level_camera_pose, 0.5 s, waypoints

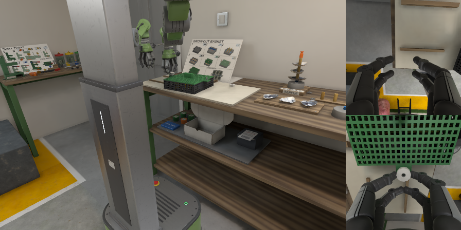R -36 290 1373, 0 100 0, -64 0 -77, 22, tips 18 -18 146, 18 20 146, -18 6 142, -18 -6 142. L -193 254 1479, 0 100 -1, 73 0 -68, 41, tips 18 28 147, 18 -29 147, -18 -29 147, -18 29 147. Base. Camera 1180, -2 40 92, 100 6 0
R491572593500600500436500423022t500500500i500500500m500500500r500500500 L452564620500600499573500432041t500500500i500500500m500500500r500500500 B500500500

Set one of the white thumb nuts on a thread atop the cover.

R491573593500600500436500423038t500490500i500509500m500514502r500486502 L452564620500600499573499432041i500500499
